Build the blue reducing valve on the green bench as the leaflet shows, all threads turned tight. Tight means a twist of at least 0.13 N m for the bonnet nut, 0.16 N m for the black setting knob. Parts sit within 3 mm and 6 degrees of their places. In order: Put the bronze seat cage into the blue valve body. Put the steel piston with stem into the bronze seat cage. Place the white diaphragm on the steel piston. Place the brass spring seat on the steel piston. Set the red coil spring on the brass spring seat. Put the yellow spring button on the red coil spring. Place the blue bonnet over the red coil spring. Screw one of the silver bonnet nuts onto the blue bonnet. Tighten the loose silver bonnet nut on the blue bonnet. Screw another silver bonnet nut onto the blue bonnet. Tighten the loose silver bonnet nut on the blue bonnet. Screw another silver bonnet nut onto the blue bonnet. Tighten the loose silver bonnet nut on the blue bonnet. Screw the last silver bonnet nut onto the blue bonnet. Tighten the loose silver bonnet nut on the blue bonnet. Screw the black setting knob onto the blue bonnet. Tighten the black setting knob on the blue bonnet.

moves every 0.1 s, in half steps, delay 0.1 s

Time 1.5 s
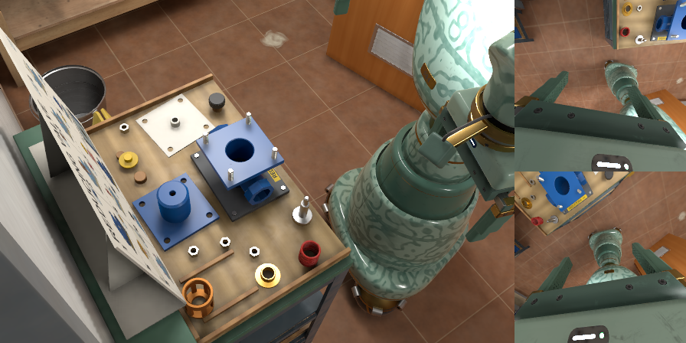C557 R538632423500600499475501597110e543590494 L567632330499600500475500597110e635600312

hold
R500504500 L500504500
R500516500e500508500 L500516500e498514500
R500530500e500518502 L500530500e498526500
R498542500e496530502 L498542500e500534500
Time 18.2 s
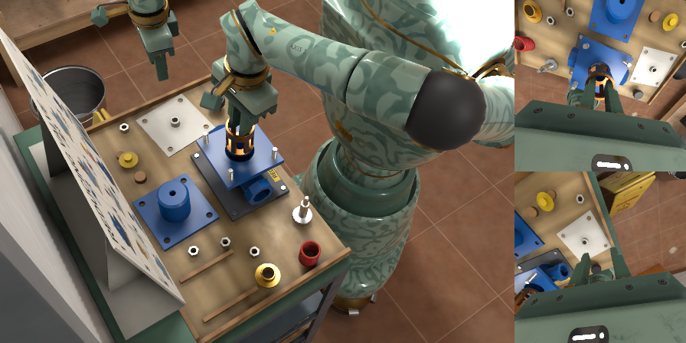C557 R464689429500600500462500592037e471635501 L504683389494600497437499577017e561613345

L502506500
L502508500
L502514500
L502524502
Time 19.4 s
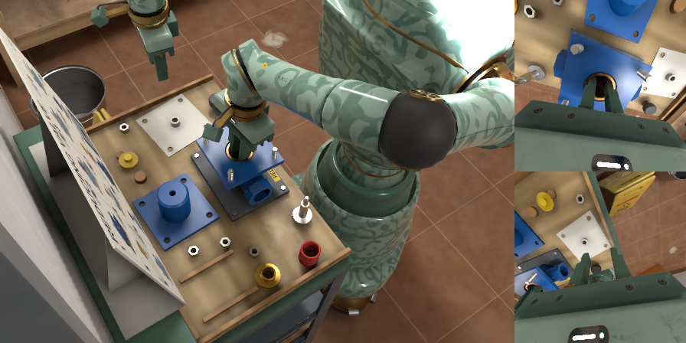C557 R464689429500600500462500592037e471634501 L503702389494600496437499577017e555621344

hold
hold
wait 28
L502500502502500500495
hold
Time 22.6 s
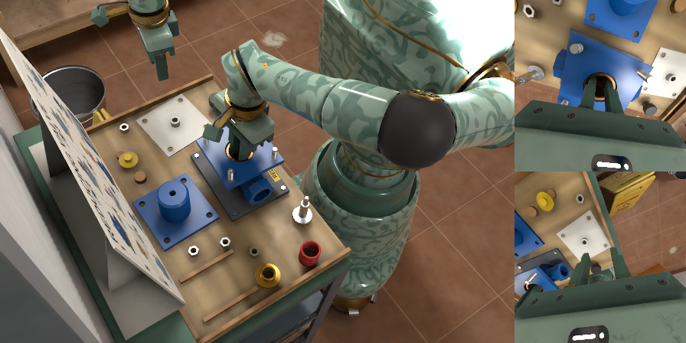C557 R464689429500600500462500592037e471634501 L503702389494600496437499577017e555621344

hold
L500496500500500500500
L502470500
L504440498500500500515
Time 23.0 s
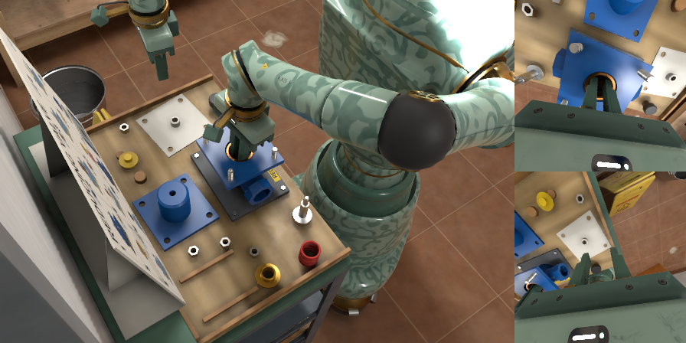C557 R464689429500600500462500592037e471634501 L504699389494600497437499577012e556620344

L520430484
L539436471502500498500
L557460455502500496500
L573486442502500496500
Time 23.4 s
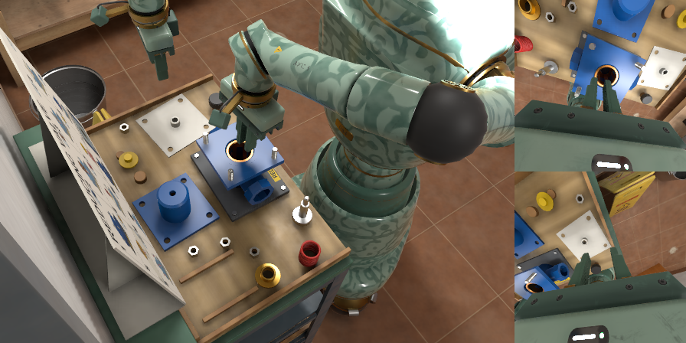C557 R464689429500600500462500592037e471634501 L509687385495600498436498577027e567613338

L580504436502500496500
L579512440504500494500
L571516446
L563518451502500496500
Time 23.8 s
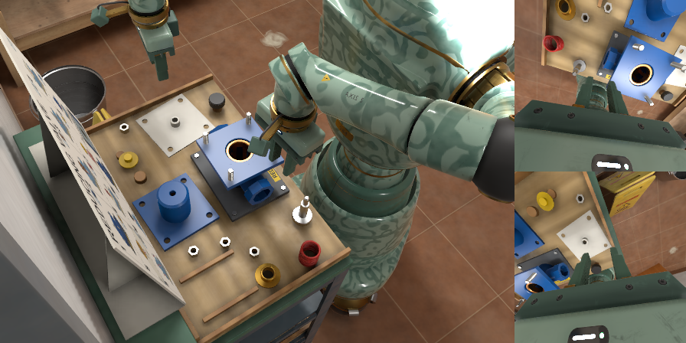C557 R464689429501600500462500592037e471634501 L527688370497600500436498577027e584616325

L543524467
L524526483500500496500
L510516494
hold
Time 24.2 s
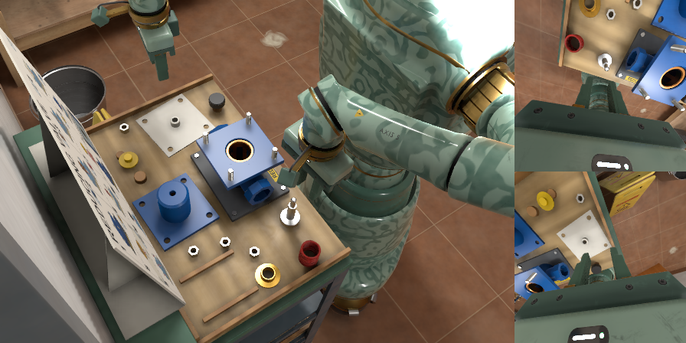C557 R464689429500600500462500592037e471634501 L533693365499600501436499577027e589619321

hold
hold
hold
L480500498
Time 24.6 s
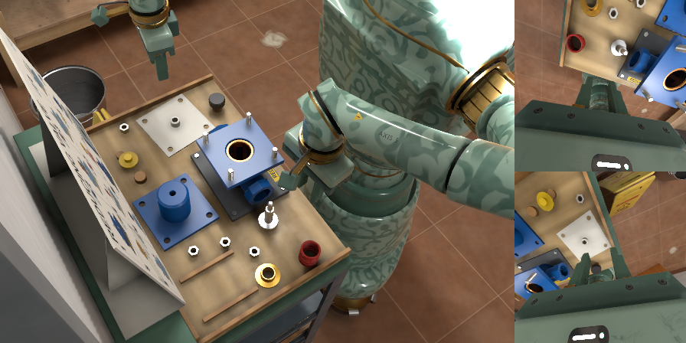C557 R464689429500600500462500592037e471634501 L533693365499600501436499577027e589619321

L458500493
L444502491
L440502489
L448500491
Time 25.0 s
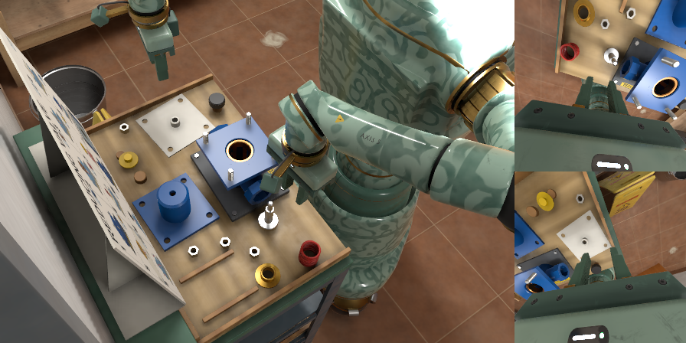C557 R464689429500600500462500592037e471634501 L522693363500600501436499577027e581621323

L462500493
L482500496
hold
hold
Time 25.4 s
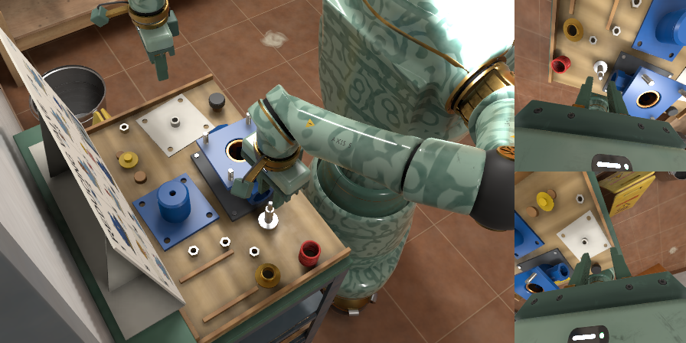C557 R464689429500600500462500592037e471634501 L517693362500600501436499577027e577621324

hold
L502514504498514502500
L502530506498524502500
L502536504500518500500
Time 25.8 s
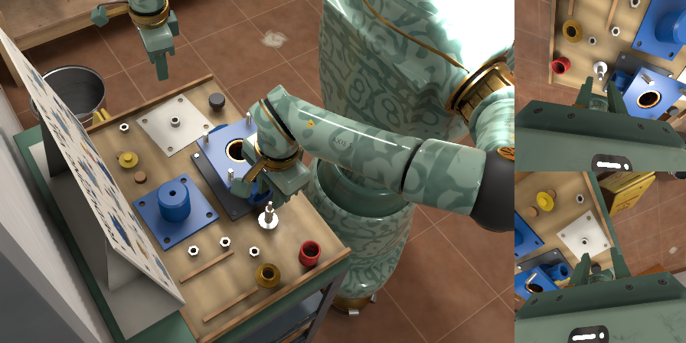C557 R464689429500600500462500592037e471634501 L517696362499600500442499582027e577624323

L502532502
L502528502500502500500
L502526502
L502516500
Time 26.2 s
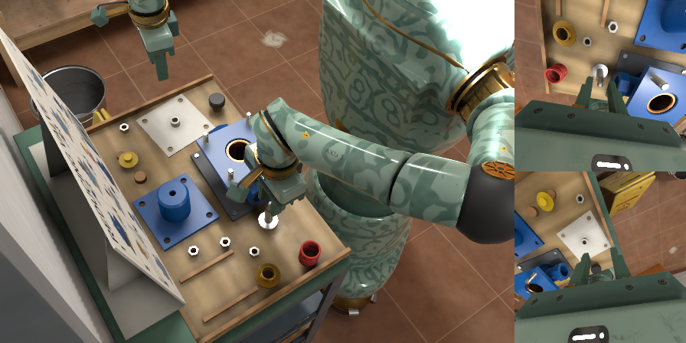C557 R464689429500600500462500592037e471634501 L517703363499600500447499585027e575628322

L500506500
hold
L502500500
L502500500500500500473
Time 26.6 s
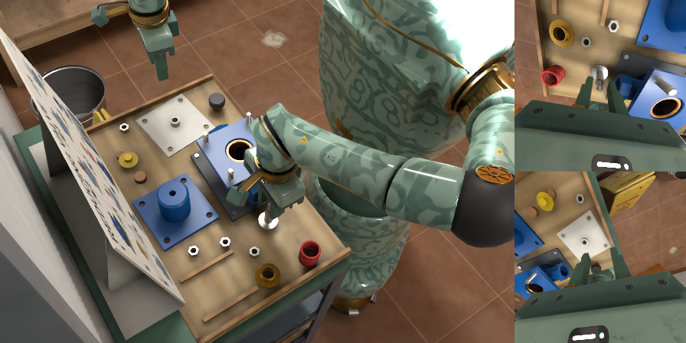C557 R464689429500600500462500592037e471634501 L517704363499600500447499585027e574628322

hold
hold
hold
L500492500
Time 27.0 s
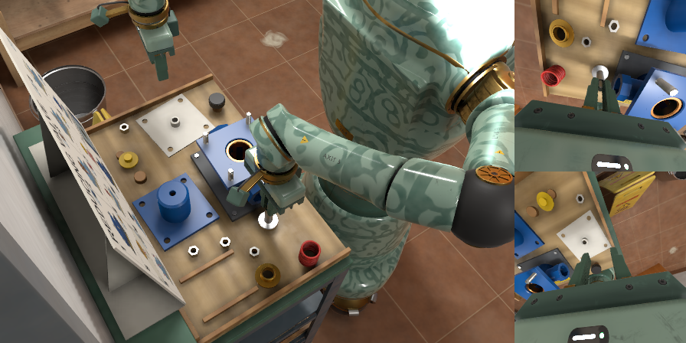C557 R464689429500600500462500592037e471634501 L517704363499600500447499585010e574628322

L500464500
L500430502
L498406510
L492396520
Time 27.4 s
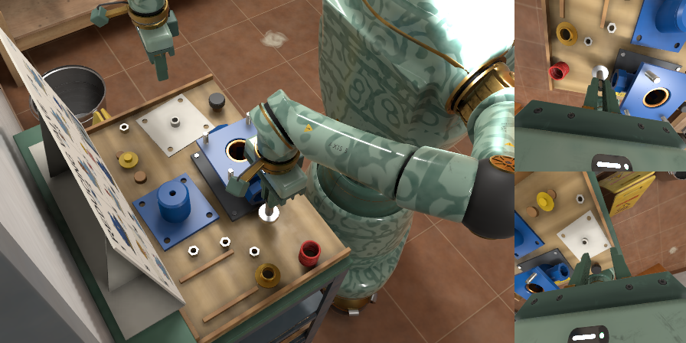C557 R464689429500600500462500592037e471634501 L517688364499600500447499585010e577621324

L479406540
L467422561
L456444579
L454464587
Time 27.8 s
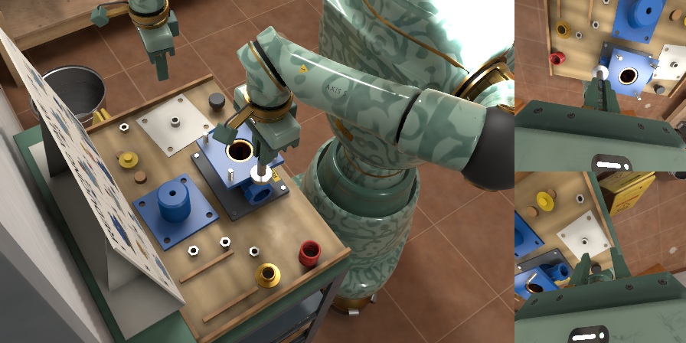C557 R464689429500600500462500592037e471634501 L510674376500600500447500585010e571611336

L460480577
L471490557
L485496532
L496498510
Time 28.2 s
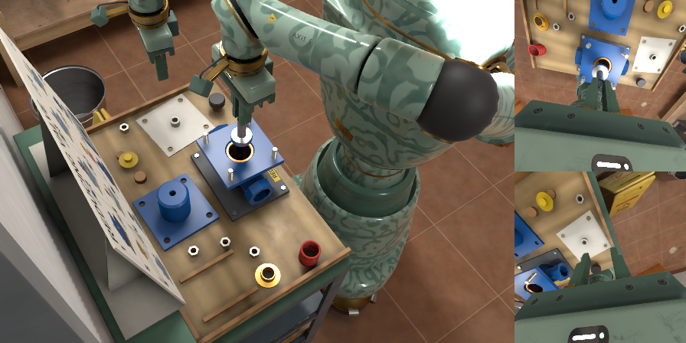C557 R464689429500600500462500592037e471634501 L504672389500600500447500585010e563609346

hold
hold
L502522500
L502544502
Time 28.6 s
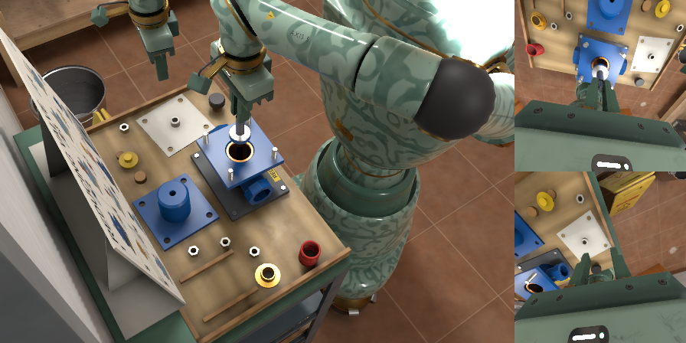C557 R464689429500600500462500592037e471634501 L504674389499600500447499585010e562610346

L502544502
L502532502
L502520500
L502512500
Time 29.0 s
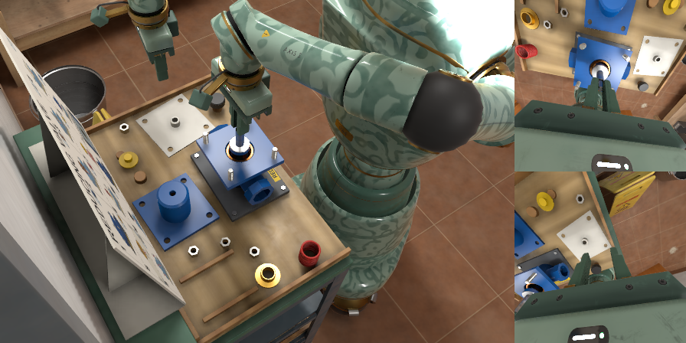C557 R464689429500600500462500592037e471634501 L504682389499600500447499585010e560614345

L502508500
L502510500
L502520500
L502532502
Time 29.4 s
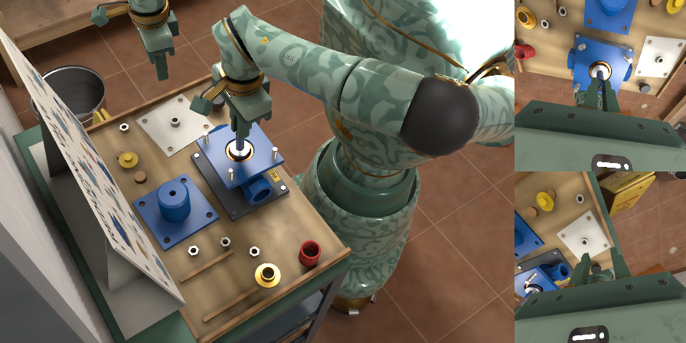C557 R464689429500600500462500592037e471634501 L504685389499600500447499585010e559615344

L502544502
L500546500
L502540500
L502528500
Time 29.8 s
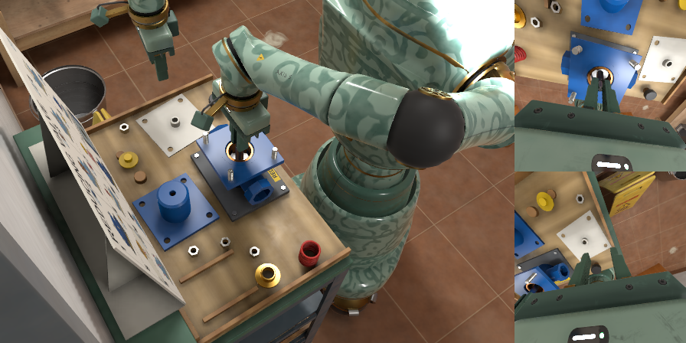C557 R464689429500600500462500592037e471634501 L504695389499600500447499585010e557620343

L502514502
hold
hold
L502502500500500500515
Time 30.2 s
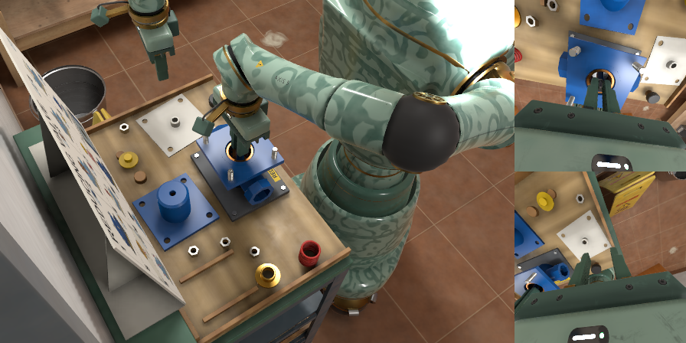C557 R464689429500600500462500592037e471634501 L504697389499600500447499585012e556621343

hold
L500500502
hold
L502480500
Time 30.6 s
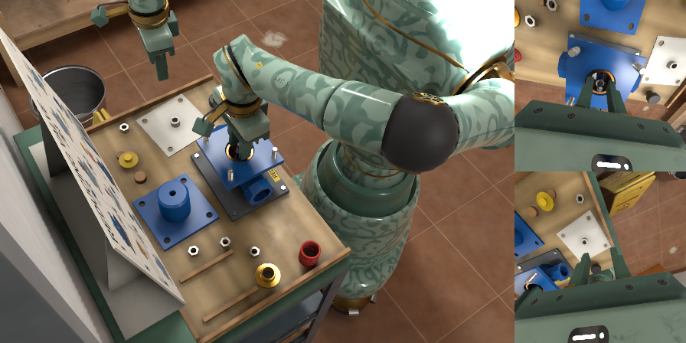C557 R464689429500600500462500592037e471634501 L504697389499600500447500585025e556621343

L502446498
R506510494 L506428482500492500518
R512532482 L513432456500480500500
R519554468 L522454430502470500500
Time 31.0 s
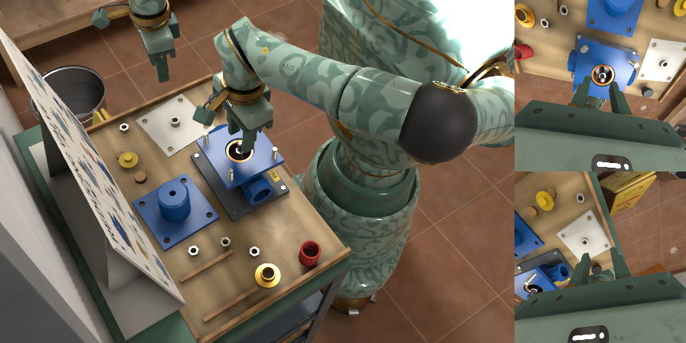C557 R466694427500600500462500592037e470636500 L505683383499600500439499579043e562614341

R523566461498500502500 L528484409500462498500
R523564463 L530504399500456498500
R519552470 L530512399500454498500
R512530482 L530518399498456498500e551522451
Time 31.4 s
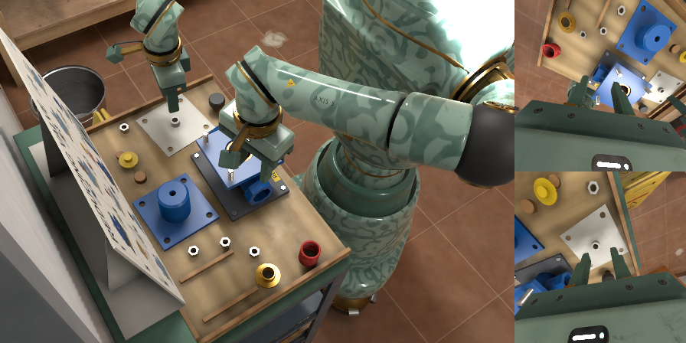C557 R470706420500600499462500592037e468642492 L511683363500600501418499558043e575614331

R506512494 L530518399498456500500e551528451
L530518401498454500500e551532453
L530516401498454498500e547534459
L526516409498460498500e541538463
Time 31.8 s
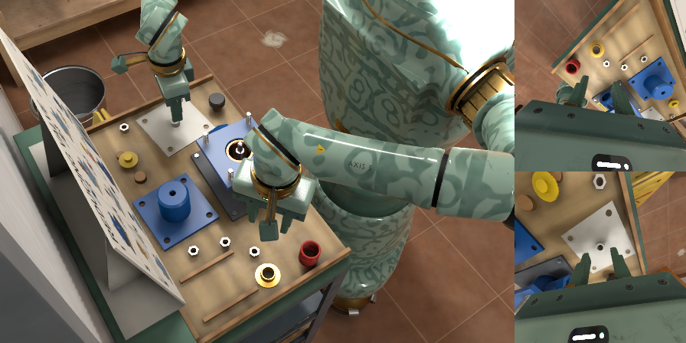C557 R470708419500600499462501592037e467643491 L518688338500600500403500522043e586621321

L522514424498468500500e535530473
R500498500 L515508454498480500500
L506502482498490500500
L502498498500498500500
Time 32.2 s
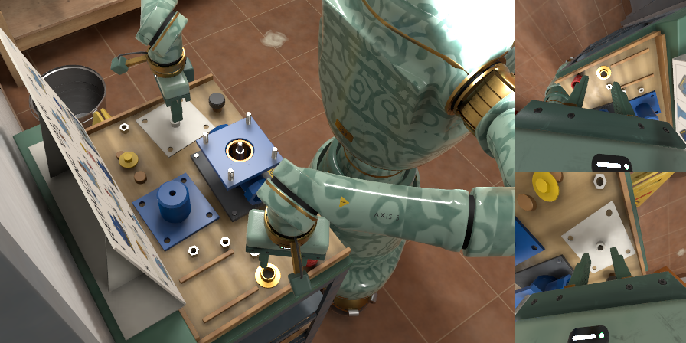C557 R470707419500600499462501592037e467643491 L520689329500600500400500509043e591625317

hold
hold
R500522500 L500500500
R498542500
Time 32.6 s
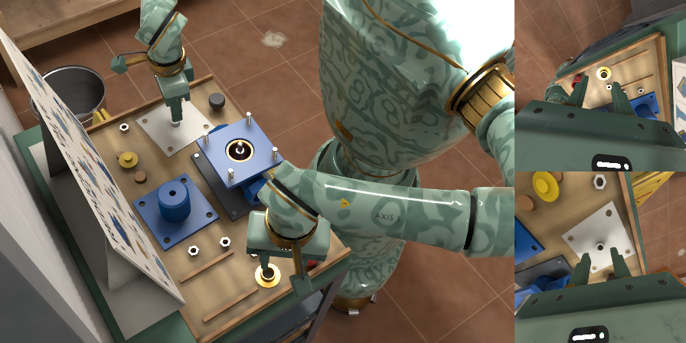C557 R470709419500600499462501592037e467644491 L520689329500600500400500510043e591625317

R498544500
R500534500
R502522502
R502510502
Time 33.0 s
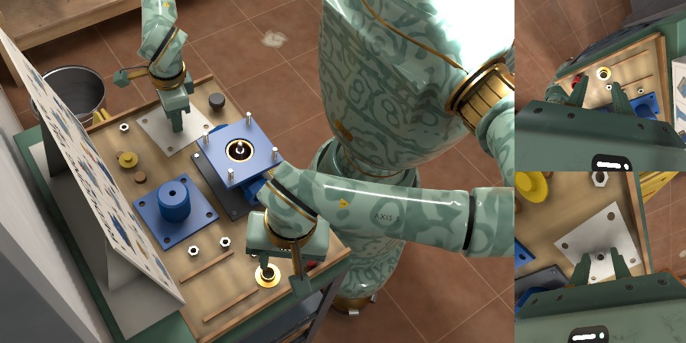C557 R470718418500600499462501592037e466648490 L520689329500600500400500510043e591625317

hold
hold
R500498500500500500463
hold
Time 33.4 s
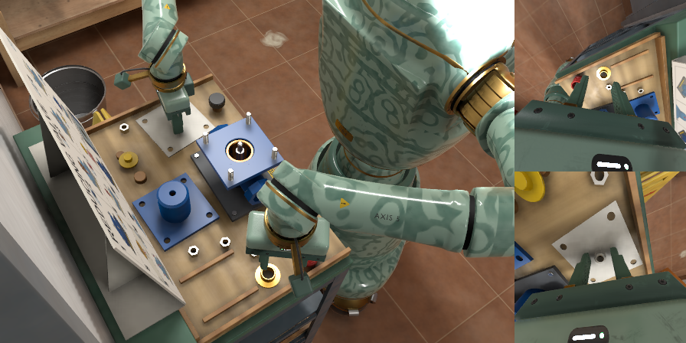C557 R470718418500600499462501592033e466649490 L520689329500600500400500510043e591625317

hold
hold
R502494502
R502468500
R500436500
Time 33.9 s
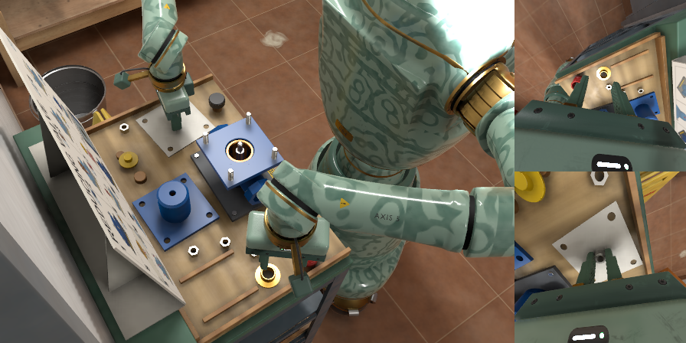C557 R470715418500600499462501592019e466647490 L520689329500600500400500510043e591625317

R500412500
R502400498
R510402488
R521408474500502500500
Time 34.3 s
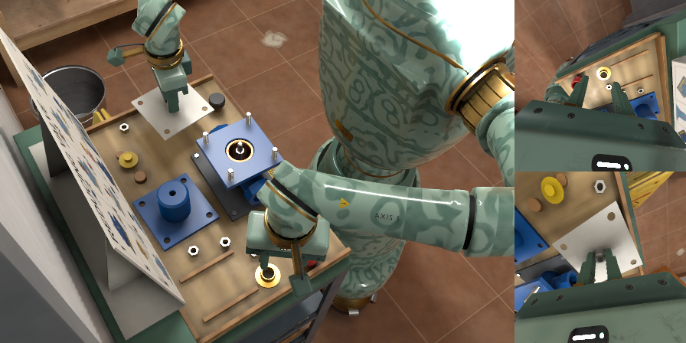C557 R470697418500600499462501592019e469637490 L520689329500600500400500510043e591625317

R539428457502506500500
R553448439500508500500
R562472427500508500500
R564490425500508500500
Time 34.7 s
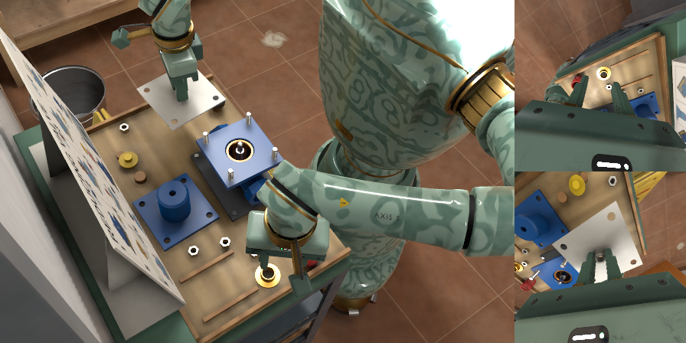C557 R481683405500600500467500594019e472629477 L520689329500600500400500510043e591625317

R566502426498508502500
R564508425498508500500
R553510439498508500500
R539508455
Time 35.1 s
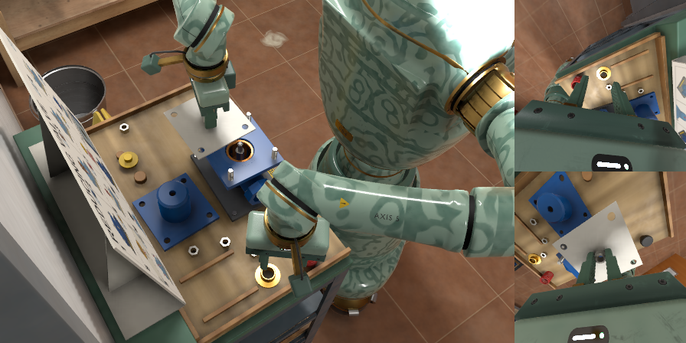C557 R493684391500600500472500596019e476630460 L520689329500600500400500510043e591625317

R521504476498502500500
hold
hold
hold
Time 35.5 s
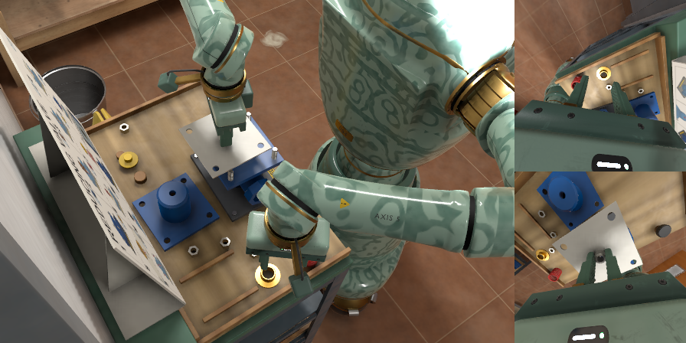C557 R497685386500600499474501596019e477630456 L520689329500600500400500510043e591625317

R522504507500502500500
R542512511500506500500
R536512509
R520508504500502498500
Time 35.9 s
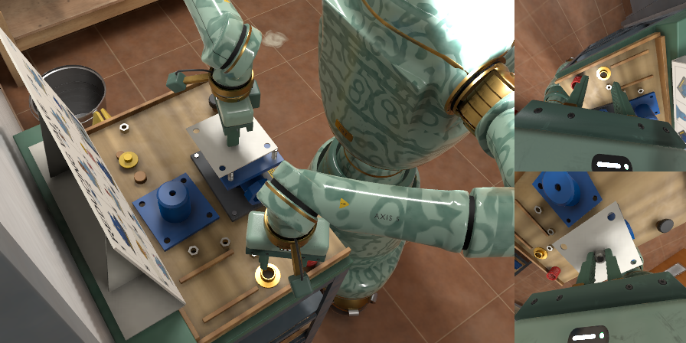C557 R503687388499600499476501597019e477631456 L520689329500600500400500510043e591625317

R508508502
R502512502
R500520502
R502526502
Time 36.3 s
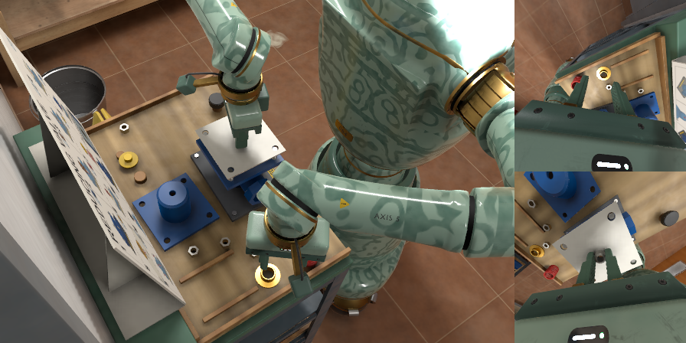C557 R504689388500600499477501597019e477633455 L520689329500600500400500510043e591625317

R502528502
R500526500
R500516500
hold
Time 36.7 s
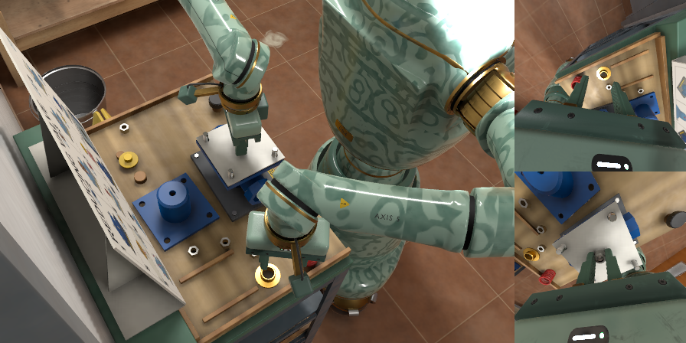C557 R504695388500600499477501597019e476636455 L520689329500600500400500510043e591625317

hold
R502502500500500500514
hold
hold
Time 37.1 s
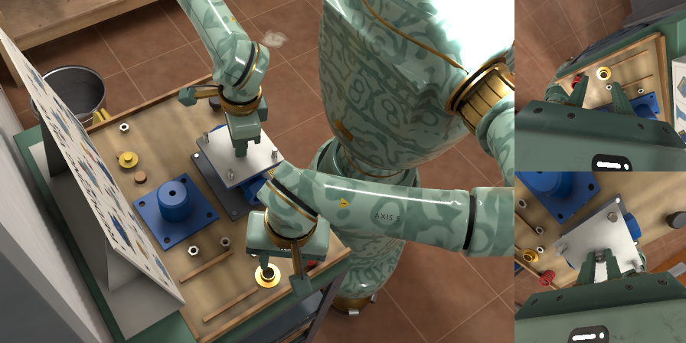C557 R504696388500600500477501597033e476636455 L520689329500600500400500510043e591625317

hold
R500482502 L498510506
R498454502 L494534516
R484440508500506500500 L491558524
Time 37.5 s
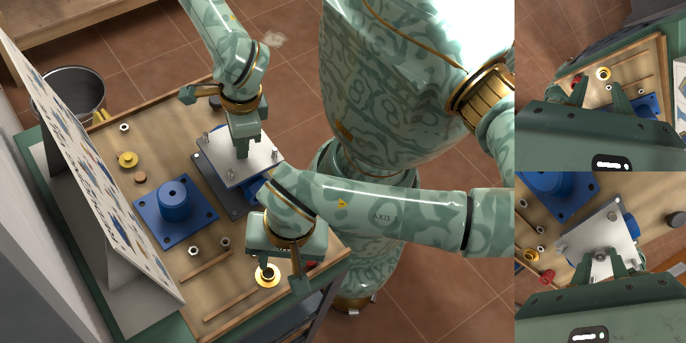C557 R504691388500600499477501597033e476634455 L519693331500600500400500510043e590627316

R462446517500514500500 L489572528
R437468525500522500500 L489568528500500502500
R419490532500528500500 L491554524
R411504536502532500500 L496532514
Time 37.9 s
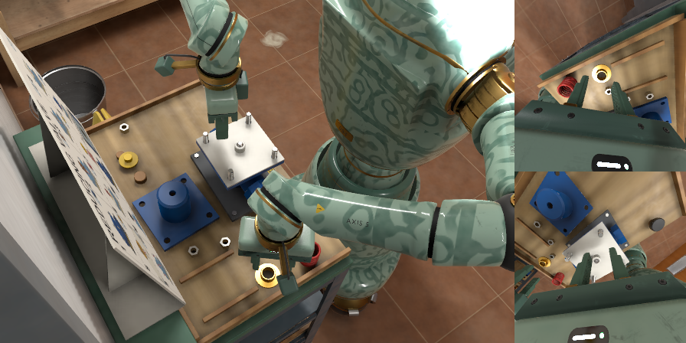C557 R491684393501600499492501600033e474630464 L517707336500600500401500510043e584632316

R407510538502532502500 L500512506
R407512538500532502500 L500502502
R407510538500534500500
R407510536502532500500
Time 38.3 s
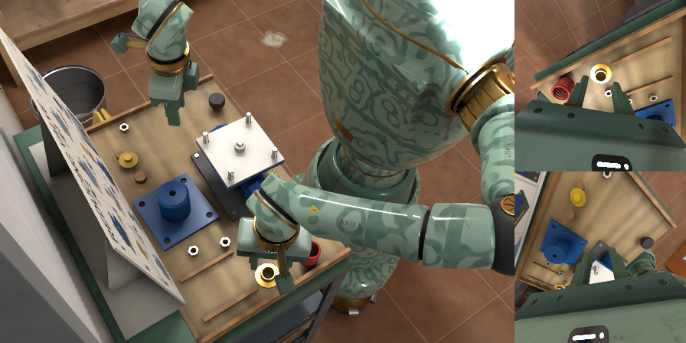C557 R470686401501600499518500598033e471633474 L517709337499600500400499510043e584633316

R409512536502532502500
R419510532500530502500
R437506527500522502500
R460504517500514502500
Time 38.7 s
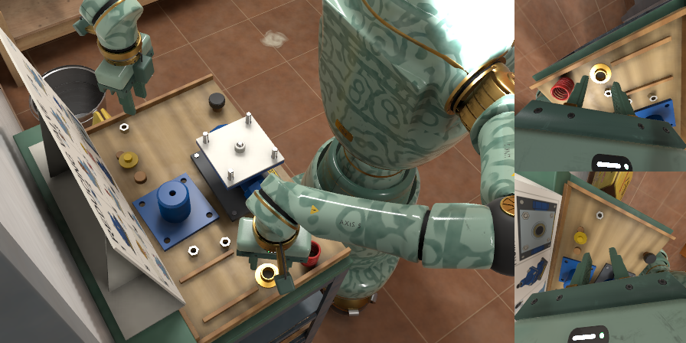C557 R452688408501600500538500593033e470635479 L516709337499600500401499510043e584633316

R484500508 L502498500
R498498502
hold
hold
hold
